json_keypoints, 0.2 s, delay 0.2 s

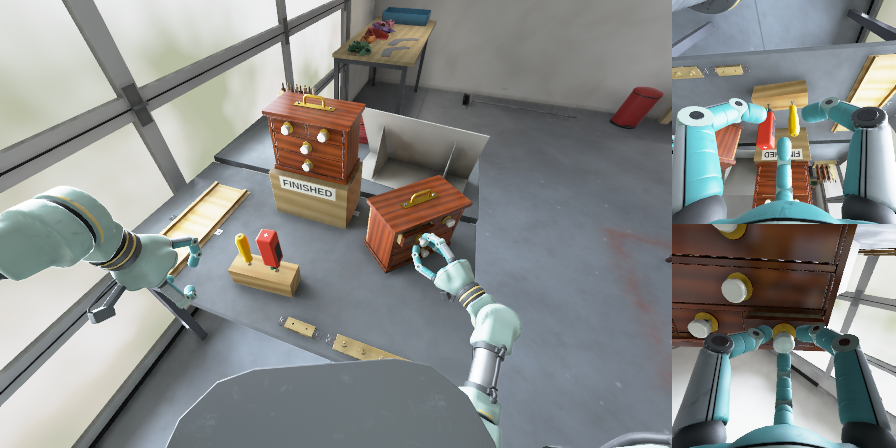R 540 -275 941, 93 37 0, -33 83 46, 32, tips 0 -24 146, 21 12 147, -21 12 147. L 405 267 1049, 28 -14 -95, -1 99 -15, 43, tips 0 30 133, 25 -15 132, -25 -15 133. Base. Head -4 47. Camera 104 -4 1509, 68 -5 -73, -7 -100 0
{"right": {"points": [428.3, -319.1, 940.5, 548.3, -296.3, 928.9, 531.4, -253.6, 952.5], "thumb": [0.0, -24.0, 146.5], "index": [20.7, 11.9, 146.6], "middle": [-20.5, 11.5, 146.6]}, "left": {"points": [371.4, 283.8, 1162.9, 404.5, 297.8, 1044.2, 405.1, 235.6, 1053.7], "thumb": [0.0, 29.7, 132.8], "index": [25.3, -14.9, 132.2], "middle": [-25.4, -14.7, 132.6]}, "base": [0.0, 0.0, 0.000], "head": [-0.070, 0.820]}

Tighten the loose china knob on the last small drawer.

{"right": {"points": [427.2, -320.1, 941.3, 545.0, -291.7, 932.9, 532.5, -260.3, 950.3], "thumb": [0.0, -18.9, 146.7], "index": [15.1, 9.0, 146.9], "middle": [-12.7, 7.6, 146.8]}, "left": {"points": [371.5, 283.6, 1162.9, 404.6, 297.3, 1044.3, 405.2, 235.6, 1053.7], "thumb": [0.0, 29.6, 132.8], "index": [25.4, -14.9, 132.1], "middle": [-25.7, -14.3, 132.5]}, "base": [0.0, 0.1, 0.000], "head": [-0.071, 0.820]}
